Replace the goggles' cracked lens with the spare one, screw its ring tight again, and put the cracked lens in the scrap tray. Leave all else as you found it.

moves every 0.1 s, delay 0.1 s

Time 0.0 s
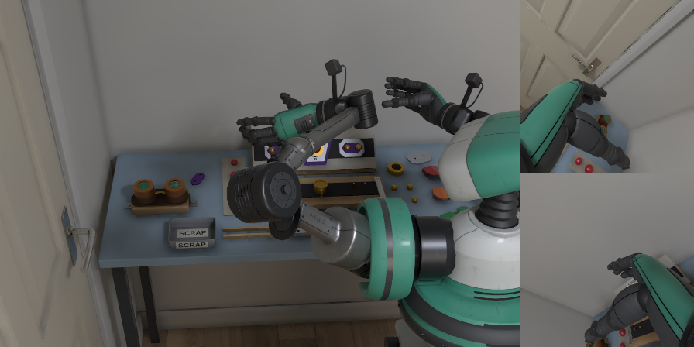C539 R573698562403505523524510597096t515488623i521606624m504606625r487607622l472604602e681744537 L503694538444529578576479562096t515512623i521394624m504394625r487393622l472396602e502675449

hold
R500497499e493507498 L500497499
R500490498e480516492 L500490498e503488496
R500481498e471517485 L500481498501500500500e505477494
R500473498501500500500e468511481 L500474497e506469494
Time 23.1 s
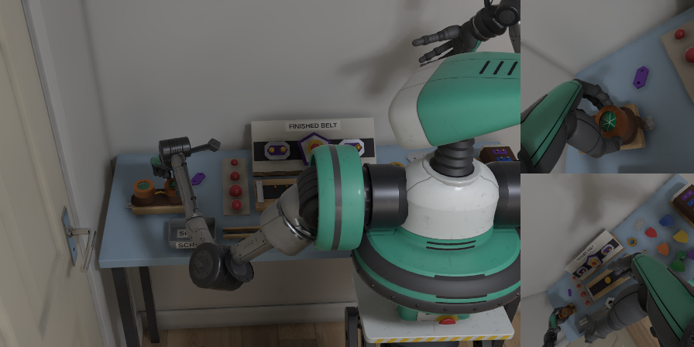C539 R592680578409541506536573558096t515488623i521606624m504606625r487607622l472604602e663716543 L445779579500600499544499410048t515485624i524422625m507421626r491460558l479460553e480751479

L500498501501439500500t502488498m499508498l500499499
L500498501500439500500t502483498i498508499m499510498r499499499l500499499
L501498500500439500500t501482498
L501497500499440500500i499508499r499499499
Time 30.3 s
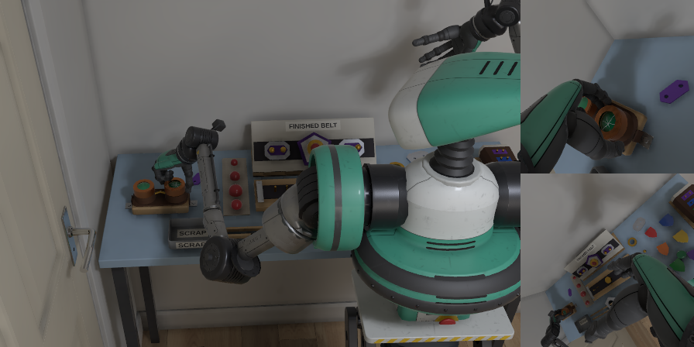C539 R592680578409541506536573558096t515488623i521606624m504606625r487607622l472604602e663716543 L446779579500600499579499439064t515493624i524414626m506414625r490459563l478460557e484753486

L499500499500560500500
L498500499500560499500r500501501l501500501
L498499499500560499500r500501501
L497499499500561499500e485477524
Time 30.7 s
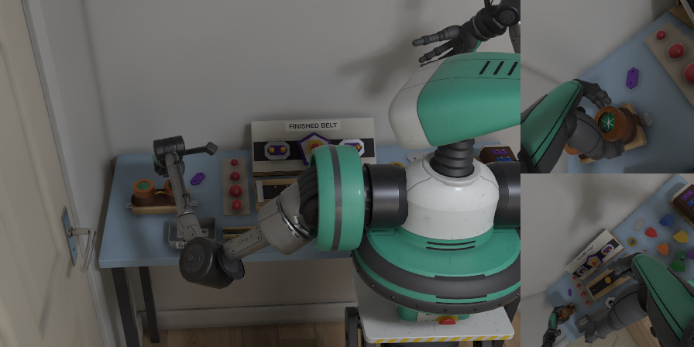C539 R592680578409541506536573558096t515488623i521606624m504606625r487607622l472604602e663716543 L446779578499600499498499400064t515493624i524414626m506414625r490460566l479460559e473743478

L498499499500561499500l500501501
L498499499500558498500t500495500i500505500m500505500
L498498499500552499500i500510500
L499498499500542499500t500495500i500504500m500505500
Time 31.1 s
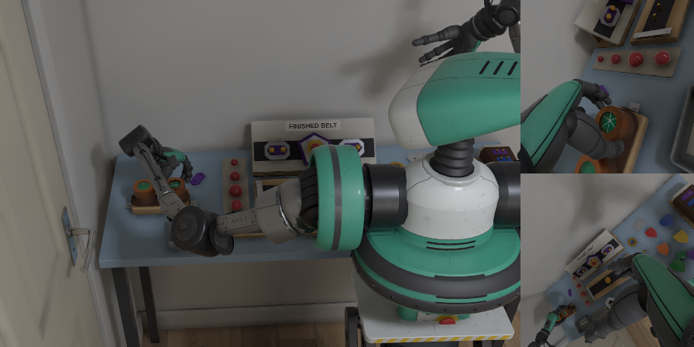C539 R592680578409541506537573558096t515488623i521606624m504606625r487607622l472604602e663716543 L445779578500600500433500426058t515490624i524417626m506417625r490460566l479461560e470736490

L500498499500529500500t500496500i500505500m500505500
Lt500501500i500501500m500501500
L500500499500498500500t500489499i500507499m500505499r500499499l500499499
L500500500500482500500t501476496i499512498m500510497r500500497l501500497
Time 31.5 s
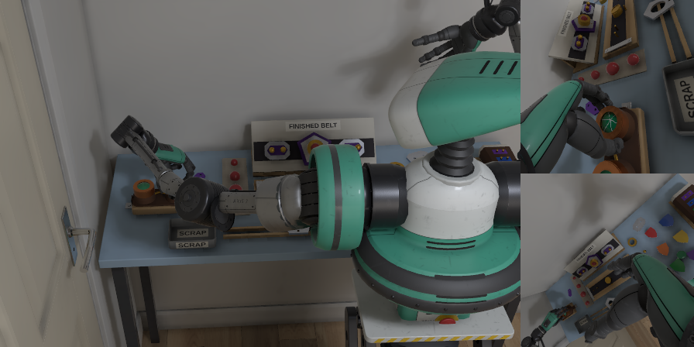C539 R592680578409541506536573558096t515488623i521606624m504606625r487607622l472604602e663716543 L445778578500600500412500452052t515488624i524421626m506420625r490460566l479461560e471728504

L500500500500467500500t503466492i499516497m500515496l501500497
L500500500500454500500t503469493m500514496r500500497l501500497
L501500500501445500500i498517497m500515496r500500497l501500497e500525447
L501499501501441500500t504473494i498515497m500513497r500500497
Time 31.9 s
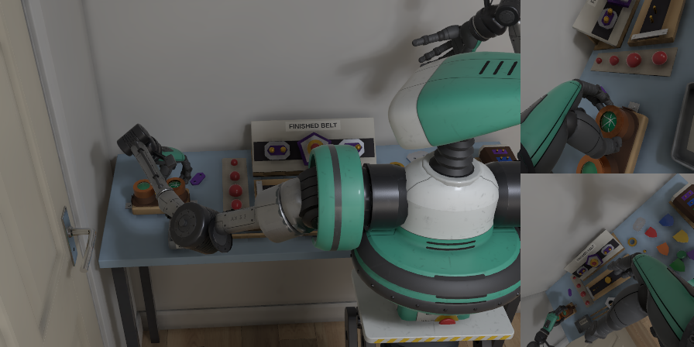C539 R592680578409541506536573558096t515488623i521606624m504606625r487607622l472604602e663716543 L445778578500600499445499416048t514485624i525423625m506422625r490460562l479461556e469735491

L501499501501439500500t504477496i498513498m499511498r500500497l500500498
L501499501501439500500t504481497i498511498m500509498r500500497l500500498e513520478
L501499501501439501500t504484498i498509499m500508499l500499498
L501499501501439501500t503486498i499509499m500507499r499499498
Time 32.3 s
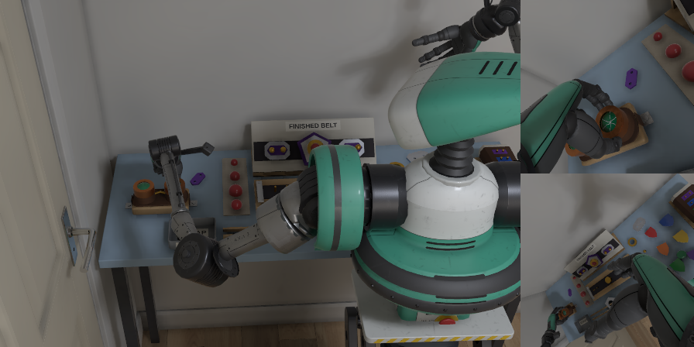C539 R592680578409541506536573558096t515488623i521606624m504606625r487607622l472604602e663716543 L445778579501600499534499406049t514485624i524422625m506421625r491460558l479461553e474745476

L501499501501439501500t503488499i499508499l500499499
L501499501501439500500t503487499i499509499l500499499
L501498501500438500500t503486498i499510498m500508498r500499499
L501498501500438500500t503484498i499511499m500509498l500499499
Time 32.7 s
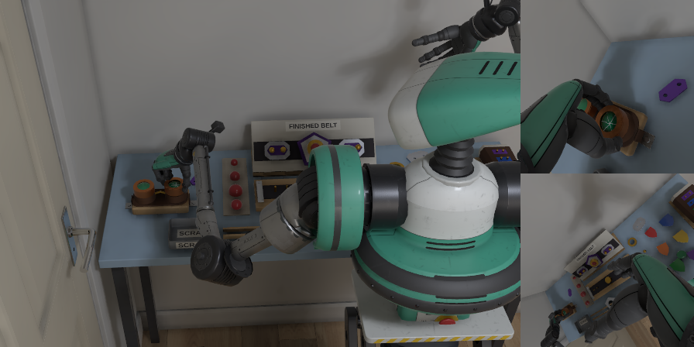C539 R592680578409541506537573558096t515488623i521606624m504606625r487607622l472604602e663716543 L445778579501600501588500453049t515486624i524422626m506421625r490459557l479459552e480750483

L501498501500439501500t502483498r500498499
L501498501499442501500t502482497i499512498m500510498
L501498501499447500500m500509498
L501498501499457500500t501491499i499506499m500505499
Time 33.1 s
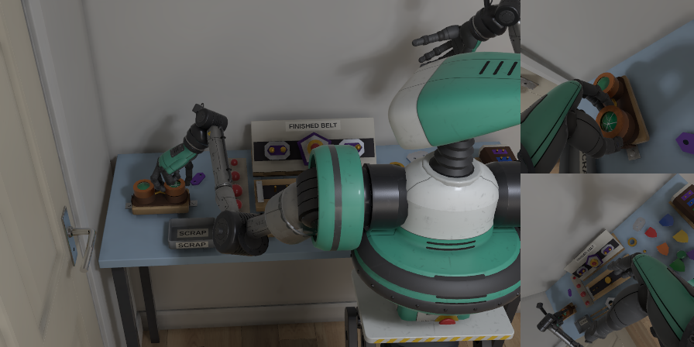C539 R592680578409541506537573558096t515488623i521606624m504606625r487607622l472604602e663716543 L445779579500600501592499540049t515486624i524422626m506422625r490458556l478458551e492749509

L501497501500470500500t501500500i499500500m499500500r500501500
Lt501501500i500499500m500499500e509493516
L502498500499502500500t501502500i500499500m500499500
L502499500499519500500t500502500i500498500m501498500
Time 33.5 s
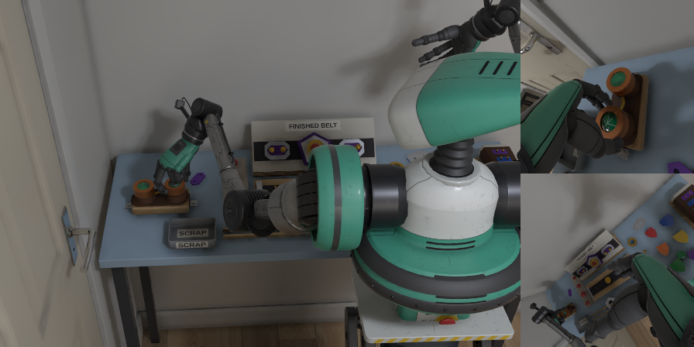C539 R592680578409541506537573558096t515488623i521606624m504606625r487607622l472604602e663716543 L445778579500600500580500560053t516487624i524420626m506419626r490458556l478458551e495746516

L501499500499533500500t500503500i500498500m500498500
L501500500500545500500t500505500i500494500m500495500r500501502l500501503
L501501500500554500500i500495500m500495500r500501506
L501500500500559500500t500502500i500497500m501498500r500500505l501502504
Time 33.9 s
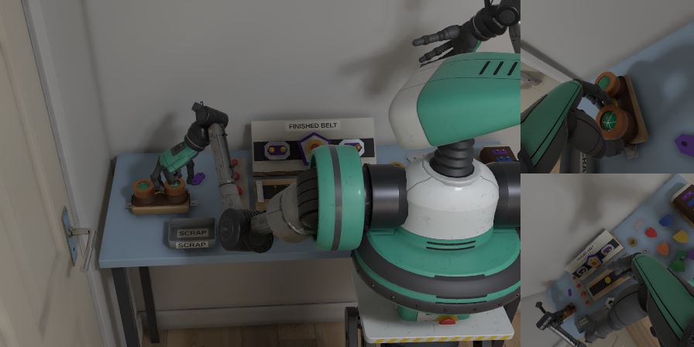C539 R592680578409541506536573558096t515488623i521606624m504606625r487607622l472604602e663716543 L445778579500600500598500518061t515491624i524415626m506415626r490459558l478459553e492751506

L500499499500561500500r500500503l501501504
L500500499500561500500i500501500r500500502l500500503e475495450
L500500499500560500500r500500502l500500503
L500500499500560500500r500500502
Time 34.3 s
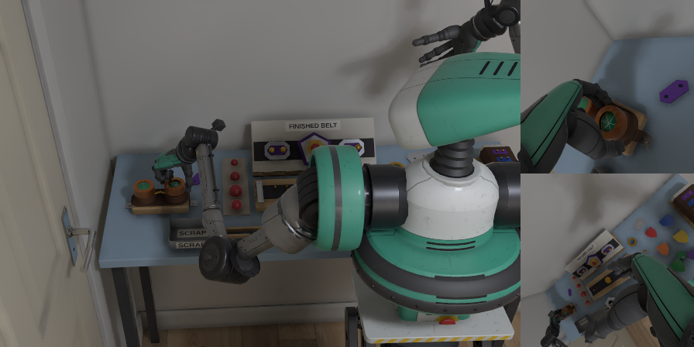C539 R592680578409541506536573558096t515488623i521606624m504606625r487607622l472604602e663716543 L446778579500600499579499439063t515492624i524414626m507414626r490459563l478460557e483753486

L499500499500560500500r500500502
L498500499500561499500r500500502l500500501
L498500499500560499500e483478509
L498499499500560499500r500500501
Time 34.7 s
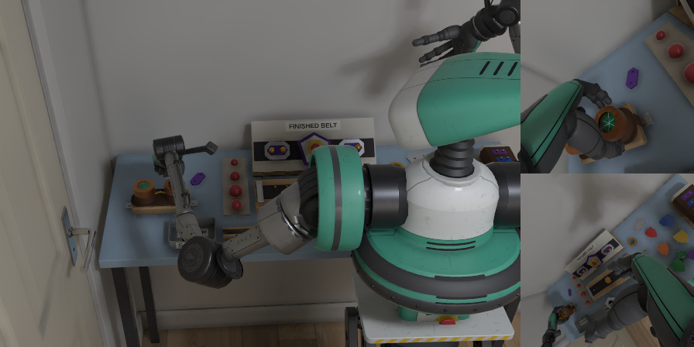C539 R592680578409541506536573558096t515488623i521606624m504606625r487607622l472604602e663716543 L446778578499600499508499400063t515492624i524414626m507414626r490459565l478461559e474745477

L498499499500560499500
L498499499500558498500t500495500i500504500m500505500
L498499499500553498500i500509500
L499498499500542499500t500495500i500504500m500505500
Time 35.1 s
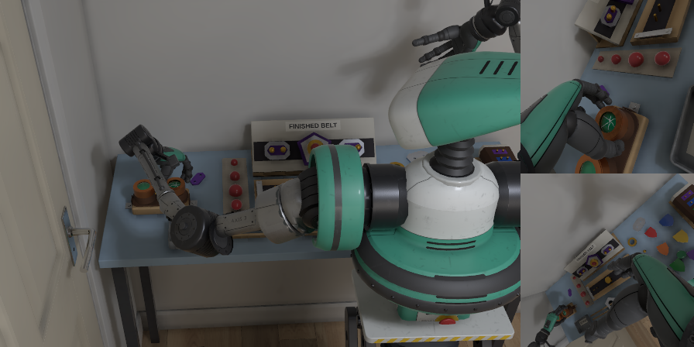C539 R592680578409541506536573558096t515488623i521606624m504606625r487607622l472604602e663716543 L445778578500600500433500425058t515490624i524417626m507417626r490459566l478461559e470736490

L500498499500529500500t500496500i500505500m500506500
L500499499500516500500t499500500i500501500m500501500
L500500499500507500500t500488499i499507499m500506498r500500499l501500499
Lt501475496i498512498m499511497r500500497l501500497
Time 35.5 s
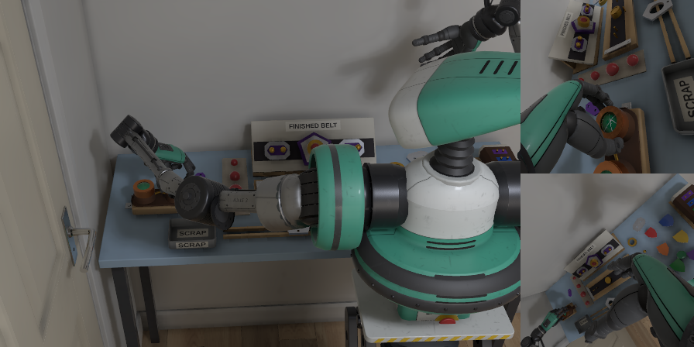C539 R592680578409541506536573558096t515488623i521606624m504606625r487607622l472604602e663716543 L445778578500600500411501454052t515487625i524421626m507420626r490459566l478461559e471728504

Lt502468492i498516496m499515495
Lt502471493i499515497m500514496r500500497l501500497
L500499501500499500500t502474494m500515496r500500497
L500499501500494500500t502477495i499513498m500513497l500500498
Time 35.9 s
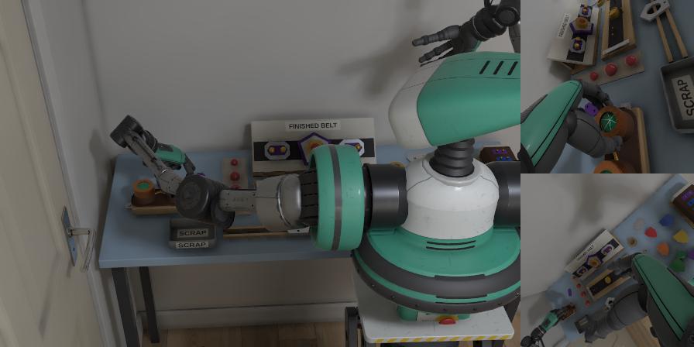C539 R592680578409541506536573558096t515488623i521606624m504606625r487607622l472604602e663716543 L445778578500600500411500455047t515484624i524423625m506421625r490460562l479460556e471727505

L500499500500486500500t501480497i499511499m500511498r500500497l500500498
L500500500500473500500t500483497i498509499m500509498l500500498
L500500500500461500500t500486498i499508499m500508499r500499497l500499498
L500500500501450500500t500488499i499507499m499506499l500499498e498526447
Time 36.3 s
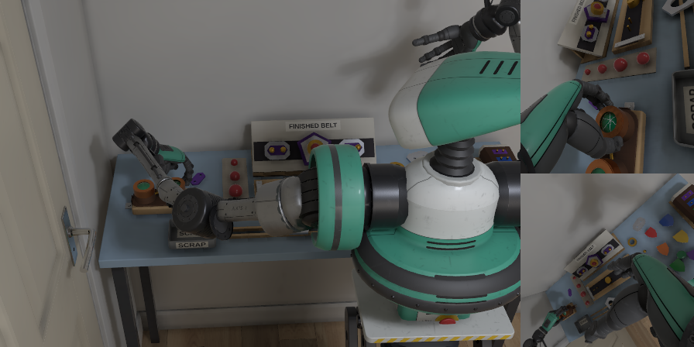C539 R592680578409541506536573558096t515488623i521606624m504606625r487607622l472604602e663716543 L445778578500600499425500433048t516485624i524423625m507421625r491460559l479460553e470731499

L501500501501443501500t500489499i499506499
L501499501501439500500r499499499l500499499
L500498501501439500500t501487498i499507499m500507498e510518471
L500498501501439500500t501485498i499508499m500508498r499499499
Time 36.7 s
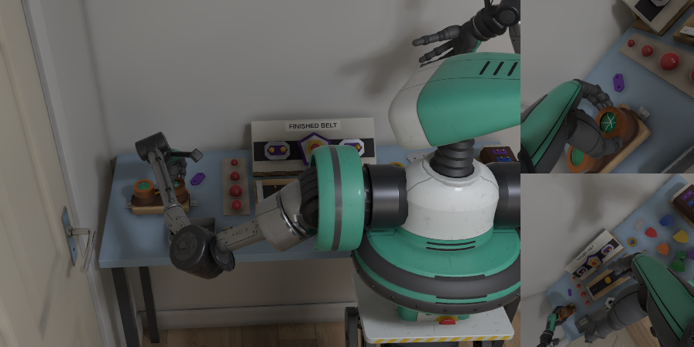C539 R592680578409541506536573558096t515488623i521606624m504606625r487607622l472604602e663716543 L446778578500600500494500400049t515486624i524423625m506421625r490458557l478459551e470740479

L500497501501439500500t502484498m500509498r500499499
L500497501501439500500i499509499
L500497501501439500500
L500497501500438500500
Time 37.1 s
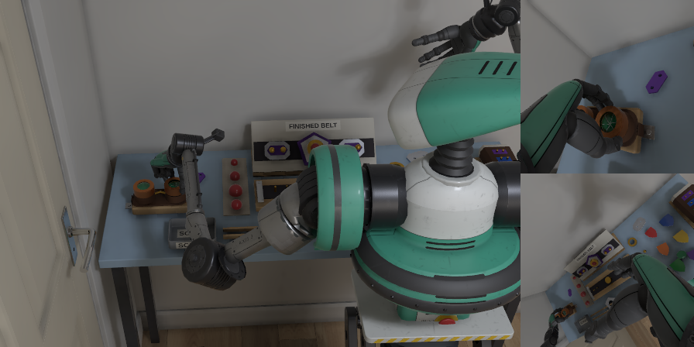C539 R592680578409541506536573558096t515488623i521606624m504606625r487607622l472604602e663716543 L445778579501600500569500428048t515485624i524423626m506421625r490458556l478459551e476747478

L500497500500438500500t501485498
L500497500499439500500
L501496500499440500500t500486498i499508499m500508498
L501496500499444500500t500487498
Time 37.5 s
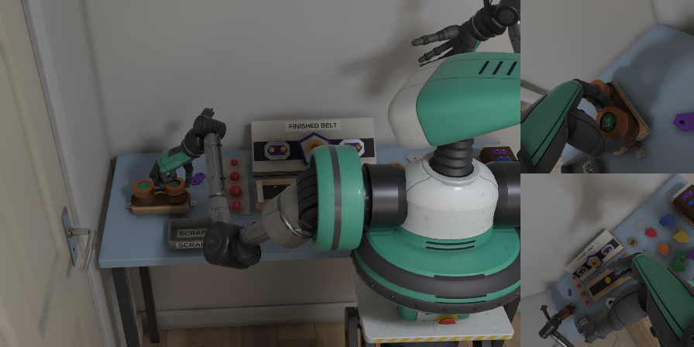C539 R592680578409541506537573558096t515488623i521606624m504606625r487607622l472604602e663716543 L445778579501600501600499503048t516485624i524423626m506421625r490458556l478459551e485751495

L502496500499451500500t500490499i499506499m500506499
L502496500499464500500t500497500i500502500m500502500
L502496500499478500500t501500500i500499500m500499500e517489527
L502496500499495500500t501501500i500499500e513499512
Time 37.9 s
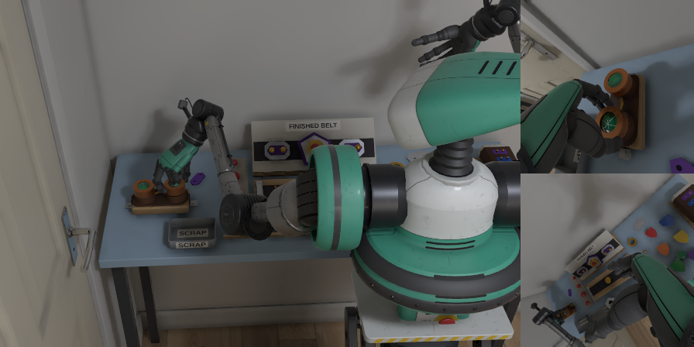C539 R592680578409541506537573558096t515488623i521606624m504606625r487607622l472604602e663716543 L444778579500600501581500559050t515486625i525422626m507420626r490458556l478459551e493746514

L503498500499509500500t501502500i500498500m500499500
L502500500499526500500t500503500i500498500m500499500
L501500500499540500500t500505500i499494500m500495500r500501501l500501501
L501500500499551500500i499493499m500494499r500503503l500501504
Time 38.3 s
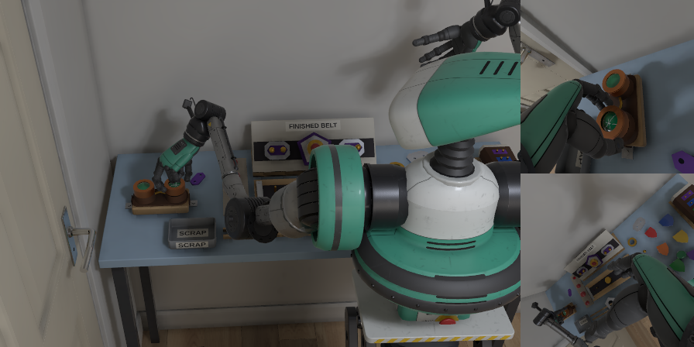C539 R592680578409541506536573558096t515488623i521606624m504606625r487607622l472604602e663716543 L445777579500600500590500543055t516489625i525419626m507418626r490458556l478459551e495748513

L501500500500557500500t500503500i499496500m500496500r500502506l500501503
L501500499500560500500i500499500m500500499l501501506
L501500499500560500500m500501500r500500503l501501504e476500449
L501500499499560500500m500501500r500500502l501501504
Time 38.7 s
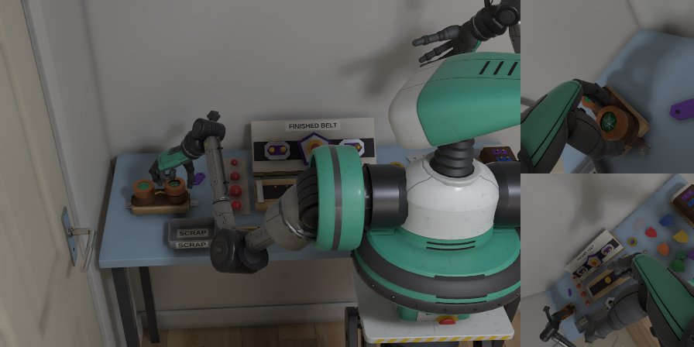C539 R592680578409541506536573558096t515488623i521606624m504606625r487607622l472604602e663716543 L445778579500600500594500466064t516492625i524414626m507414625r490460562l479460557e489754494

L500500499500560499500r500500502l500500502
L499500499500561499500r500500502
L498500499500561499500r500500502
L498500499500560499500r500500502
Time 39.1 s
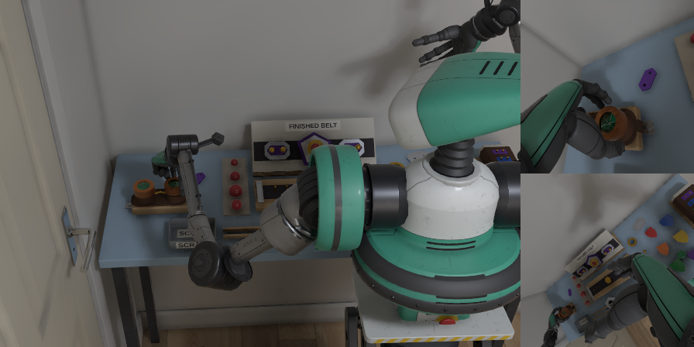C539 R592680578409541506536573558096t515488623i521606624m504606625r487607622l472604602e663716543 L446778579499600499538499408064t516492625i524414626m507414625r490460564l478461559e479750479

L498500499500560499500e483478516
L498499499500560499500
L499499499500560499500t499498500i500502500m500503500
L498499499500555499500t499492500i500508500m500505500
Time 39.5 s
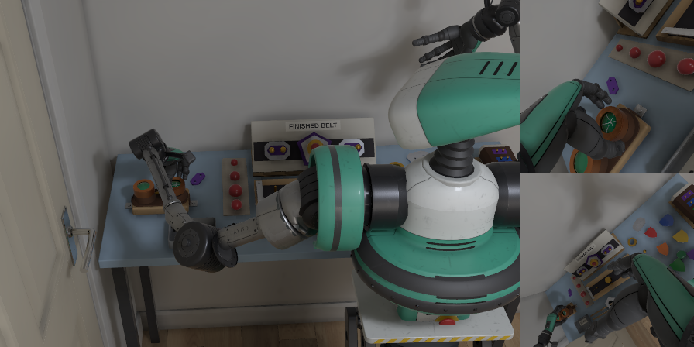C539 R592680578409541506536573558096t515488623i521606624m504606625r487607622l472604602e663716543 L445778578499600499457499409063t516492625i524414626m507414625r490460566l479461559e471741484

L499499499500548499500t500491500i500505500m500505500
L499498499500535499500t500496500i500505500m500505500
L500498499500522499500t500502500i500504500m500505500
L500499500500507500500t500490499i499506499m500505499r500500499l500500499
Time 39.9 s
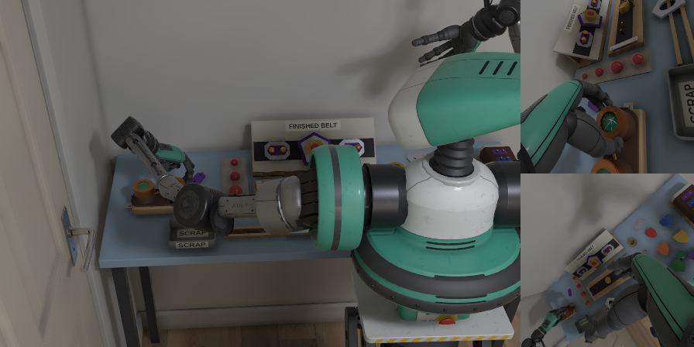C539 R592680578409541506537573558096t515488623i521606624m504606625r487607622l472604602e663716543 L445777578500600500414500449052t515487625i524421626m506420625r490460566l479461559e471730501

L500500500500494500500t501476495i499510498m500510497r500500497l500500497
L500500500500479500500t502466492i498515497m499514496l501500497
L500500500500467500500t502470493i498514498r500500497
L501500501500455500500t502472494i498515498r500500497l501499498
